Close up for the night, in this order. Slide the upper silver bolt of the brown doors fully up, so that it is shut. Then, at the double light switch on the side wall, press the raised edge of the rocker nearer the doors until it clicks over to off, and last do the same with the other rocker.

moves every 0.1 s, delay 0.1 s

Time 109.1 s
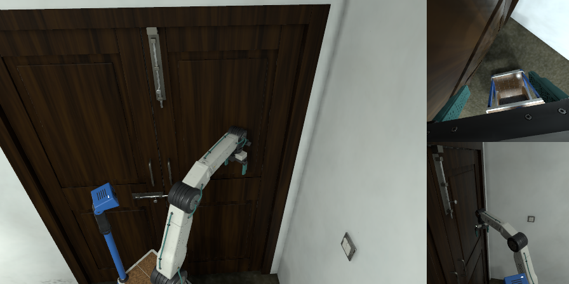C537 R529764542500600500576500435110

hold
R497495497502499500500
R492488493504498499500
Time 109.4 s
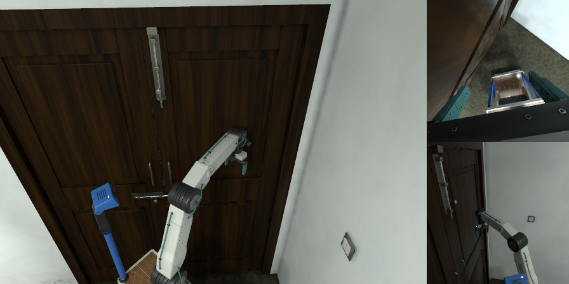C537 R528764542500600501577501436110

R485478487507497498500
R480471484510496497500
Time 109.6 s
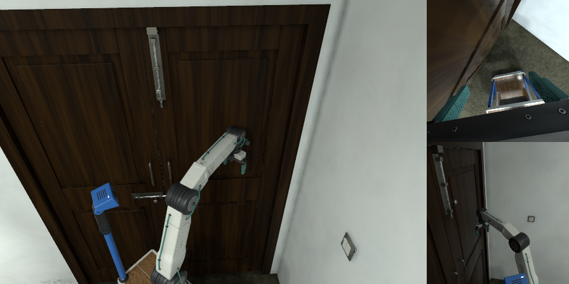C537 R525760539501600506578503438110

R476464480512495496500
R473462480513494496500
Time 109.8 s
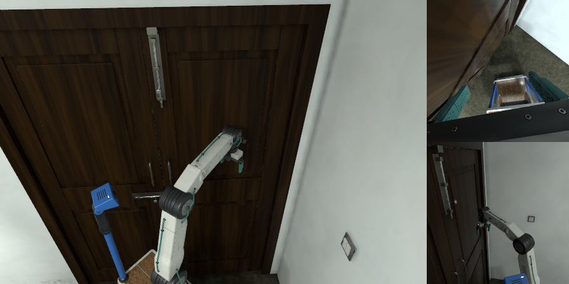C537 R520752535504599515580506441110

R471460481514494495500
R469459484514494495492
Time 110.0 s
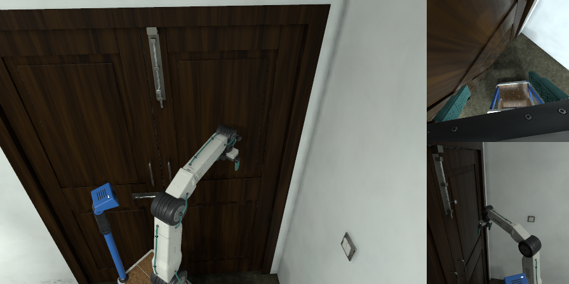C537 R514743531507596526583509446110

R467459488515493495500
R466458493515493495478
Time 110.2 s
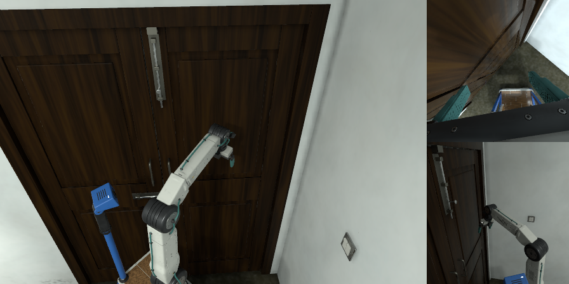C537 R506734528509592537587511451110

R465457498515494495500
R464457502515494495486
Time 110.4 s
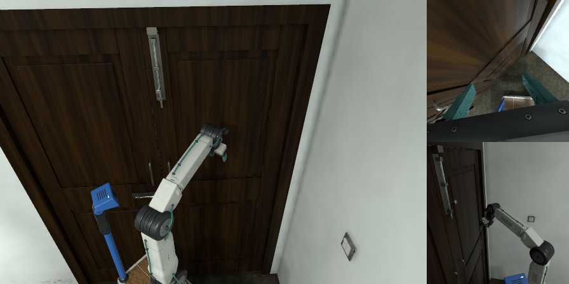C537 R499724528511587548589513457088

R463457504515493495500
R463458505515493495485
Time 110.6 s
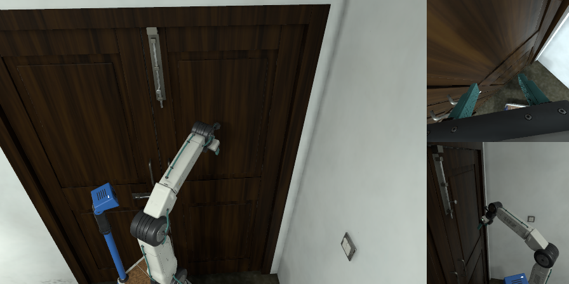C537 R488712529512579560592514464061

R463458505515493495500
R463457505516493495497
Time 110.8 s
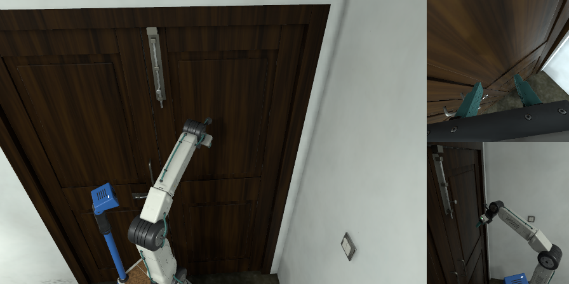C537 R482706530512573567594513469059

R463456505516492496500
R463456504516492496500
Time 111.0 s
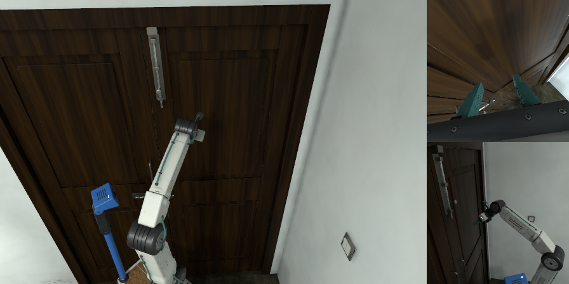C537 R472693531509562578597513478056

R463456504516492496500
R462456503516492496500
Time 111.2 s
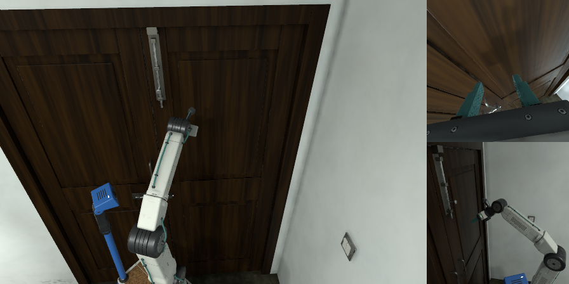C537 R466686532507554584598512483056

R463456505517491496500
R463456506517491496500
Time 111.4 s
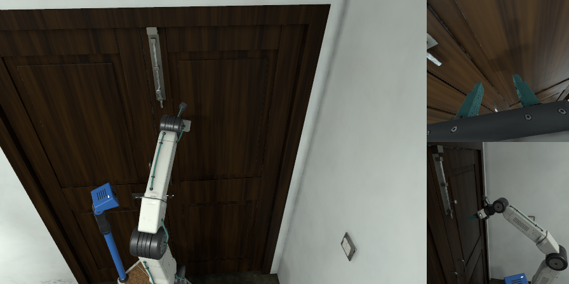C537 R457676532503543590599511491056

R464457510517492496500
R465458513517492496500
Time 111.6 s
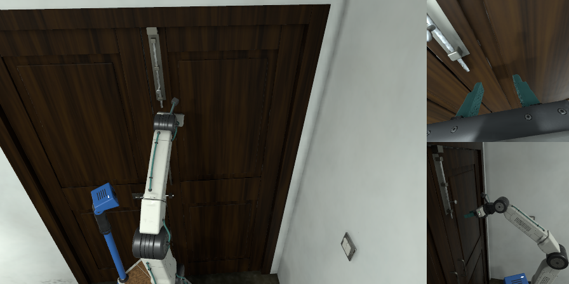C537 R448664535498529596600507500056

R469461514517493496500
R475466515516495497500
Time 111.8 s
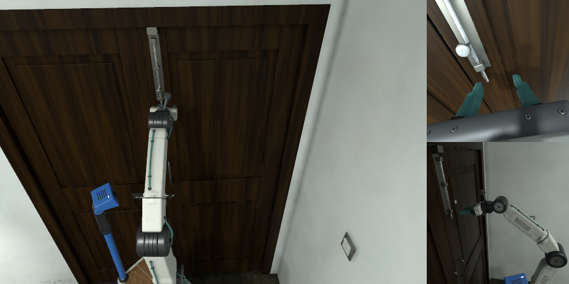C537 R441656538494517598600504505056

R483471515513497498500
R490476514511498498500
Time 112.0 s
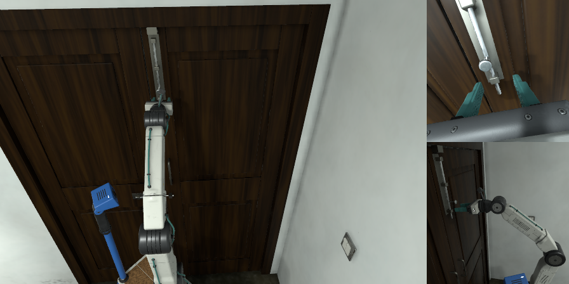C537 R438651541493510599600503507056

R495480511509499498500
R498486508507500499500
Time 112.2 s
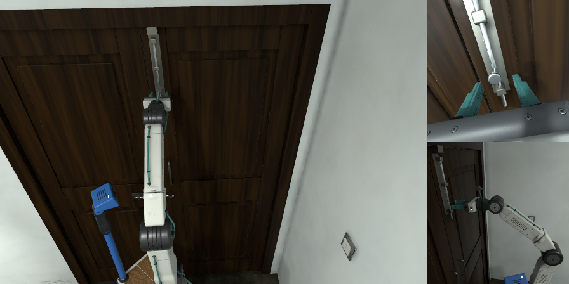C537 R437647543492504600600501508056

R500491505
hold
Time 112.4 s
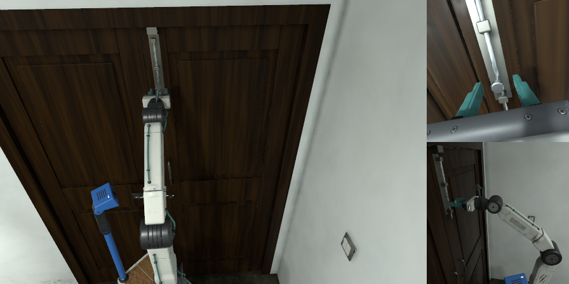C537 R437644544492501600600500508056

hold
hold
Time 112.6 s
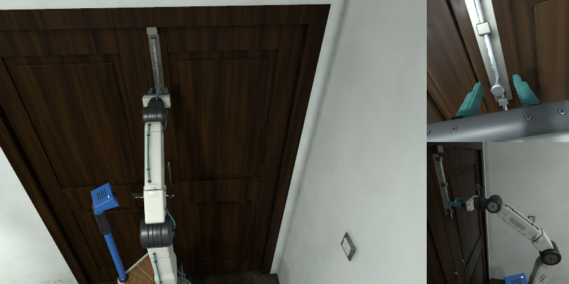C537 R437644544492500600600500508056

R500500500501500500460
R499500501501500500460
R499500502500500500460
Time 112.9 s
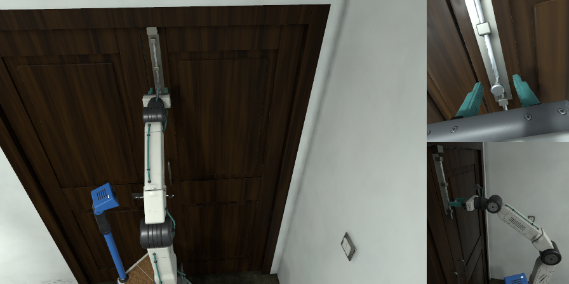C537 R437644544492500600600500508056

hold
R500500501
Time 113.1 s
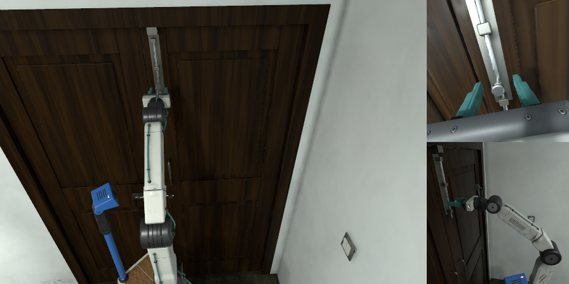C537 R437644545492500600600500508051

R500500500500500500465
hold
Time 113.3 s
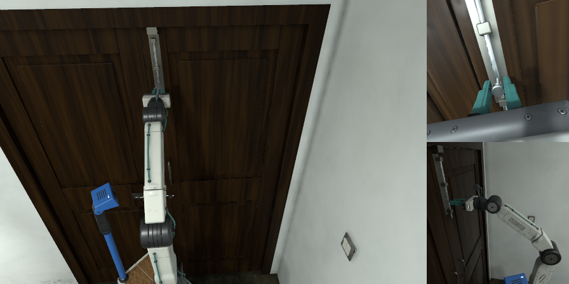C537 R437644545492500600600500508021

hold
hold
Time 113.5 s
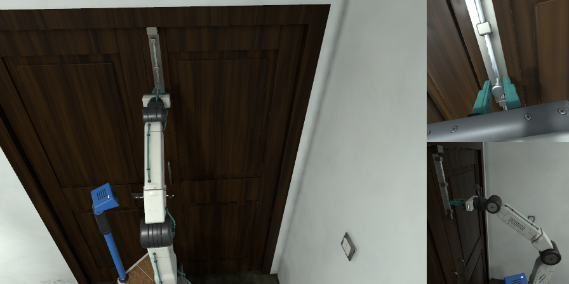C537 R437644545492500600600500508021

hold
hold
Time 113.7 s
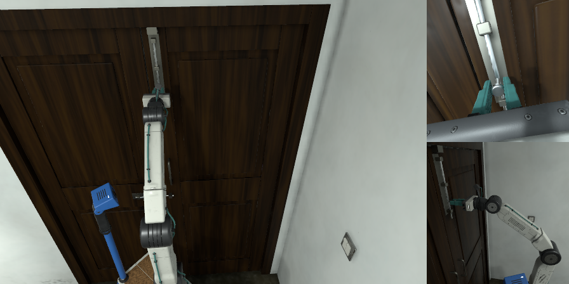C537 R437644545492500600600500508021

hold
R500493500
R500486500
R500479499
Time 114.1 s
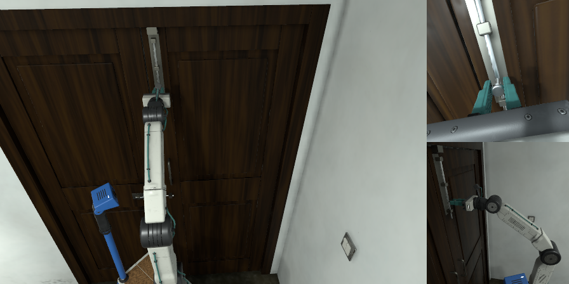C537 R437642545492501600600500508021

R501476498
R501479498
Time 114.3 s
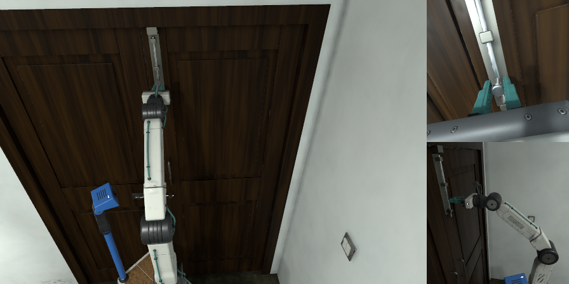C537 R437639545492501600600500508021

R500483499
R500488499
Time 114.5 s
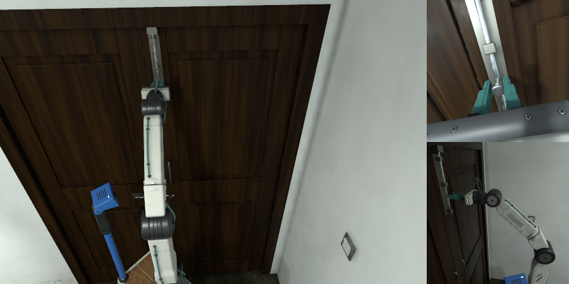C537 R437634545492501600600500508021

R500492499
hold
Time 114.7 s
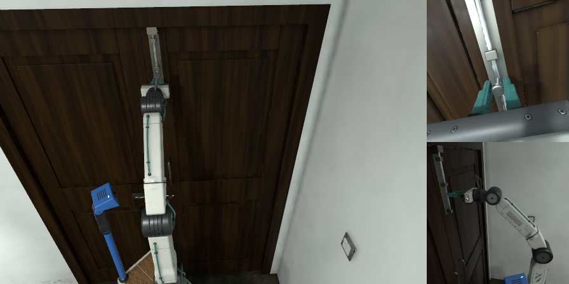C537 R437633545492501600600500508021

hold
R501495498
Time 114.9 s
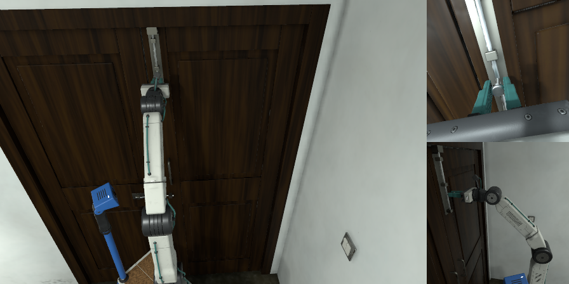C537 R437633545492501600600500508021

hold
R501495498501500500535
R501496497
R501496496
